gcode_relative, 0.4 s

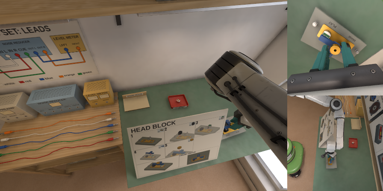R 641 -369 69, 0 1 -100, -75 66 0, 32. Base. Camera 514 177 679, 58 -14 -80, -24 -97 0

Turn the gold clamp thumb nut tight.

G91 G1 X-0.3 Y0.0 Z0.8 A0.1 B0.2 C25.6 S32.5
